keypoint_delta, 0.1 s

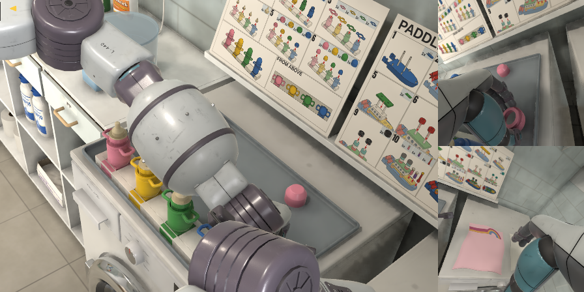R 160 608 328, 0 100 0, 97 0 26, 119, tips 21 -14 152, 30 130 154, 6 130 154. L 146 865 671, 2 100 0, -32 1 -95, 42, tips 22 -28 153, 34 -91 154, 9 -90 154. Camera 912, 4 66 75, 100 -6 0

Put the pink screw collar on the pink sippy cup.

R499500499i500500500m500500500 L500457499518500513478500489t501485497i499509498m500509498
